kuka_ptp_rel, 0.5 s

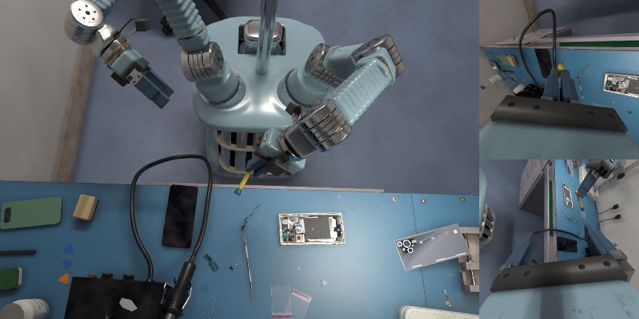R joints 0 -27 -11 104 32 78 46, 340 -252 191, 48 72 -49, 64 9 76, 94. L joints -13 29 35 59 -12 86 24, 496 -41 159, 8 -51 -86, 33 83 -46, 10. Torso joints 245. Camera 754 -77 930, -34 0 -94, -3 100 1

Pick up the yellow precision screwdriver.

R: PTP_REL {A1 -6.37, A2 15.45, A3 -2.77, A4 -7.53, A5 7.24, A6 5.56, A7 -12.22}
R: GRIP(59.3)
L: PTP_REL {A1 5.70, A2 -2.68, A3 2.62, A4 3.48, A5 7.54, A6 1.24, A7 -4.66}
L: GRIP(0.0)
